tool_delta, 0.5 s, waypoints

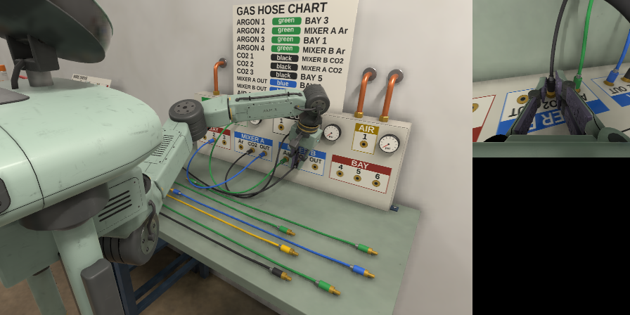R 203 420 889, -8 95 31, -78 -25 57, 15. Base. Camera 519, 0 41 91, 100 1 0

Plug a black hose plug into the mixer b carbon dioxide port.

R489499503499498500485 B500500500
